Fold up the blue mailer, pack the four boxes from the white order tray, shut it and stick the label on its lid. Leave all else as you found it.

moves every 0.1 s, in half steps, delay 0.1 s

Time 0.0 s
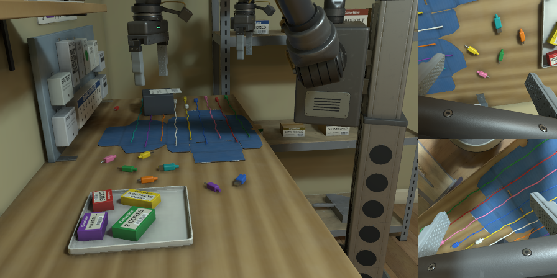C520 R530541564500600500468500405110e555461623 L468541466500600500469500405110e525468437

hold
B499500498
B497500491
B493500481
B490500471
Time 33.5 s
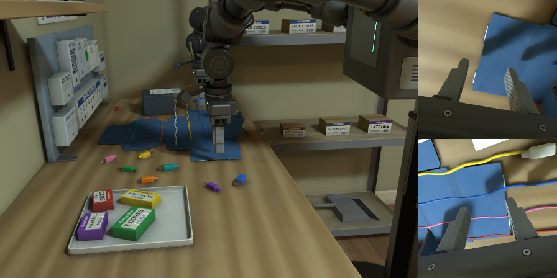C520 R493586588501600493489507599049e543491618 L506586472499600507489493599049e527484418

R501500498 L498498499
R501500498
hold
hold
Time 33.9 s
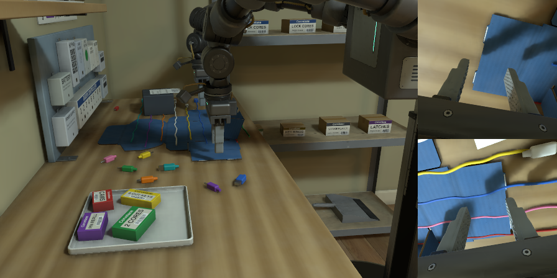C520 R493586587501600493489507599049e543491618 L505585472499600507489493599049e527484418

R512518509500504500500 L498522506500504500500
R522538516500508500500 L495542513500508500500
R520546516 L495546513
R506534506500504500500 L497532509
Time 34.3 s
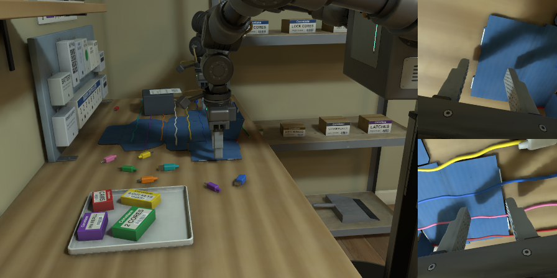C520 R496591589501600493493507599049e544493620 L505590474500600507492493599049e526487420

R502516494 L500516506
R503506486 L501508509
R503504480 L498502516
R502504477500500500500 L498502523498502499500
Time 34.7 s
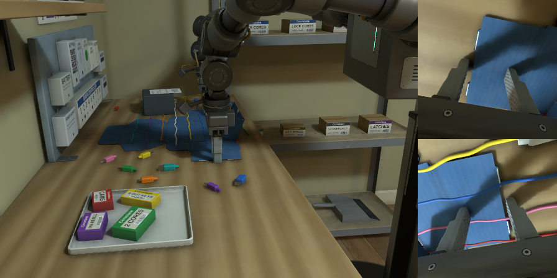C520 R497593588500600494494506600050e544496620 L505593475499600507492493599050e525490423

R501496479511500500500 L499494521488500498500
R500488481521498501500 L498486516480500497500e495478573
R500478477517498500500 L499476521484500498500
R501472475 L498470525
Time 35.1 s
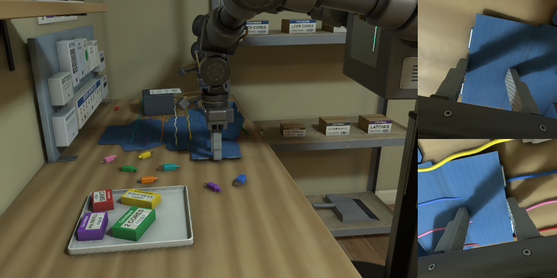C520 R497591587500600507494493600053e541493614 L504591476501600494492506600053e524487434

R502468471497498501497 L499466527502502501507
R501474473494498500500 L499474525508502501500
R498494493481500500500 L500492506520500503500
R496516516467500497500 L502516484531500503500
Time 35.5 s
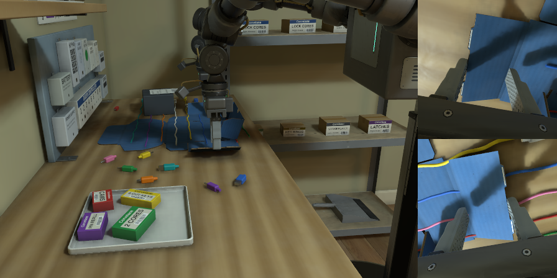C520 R497586585500600508493492599053e541490613 L504586478501600493493507600053e525484436

R496536522467500497500 L502536475531500503500
R496542516479500499500 L502542484521500501500
R501530496489500500500 L501530503511500500500
R502508482490500498494 L500508519508500501494
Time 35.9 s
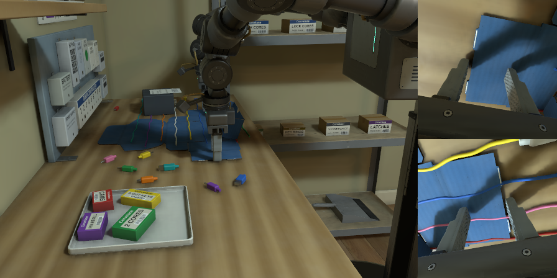C520 R496593589501600490494510599050e545497623 L504593475500599511493489599051e526490420

R504486478480500497500 L498484523518500502500
R502470484467500497481 L498468518531500503483
R499452472462498499500 L498450525539500503500
R501446456464496500483 L498444542537502505483e521490448
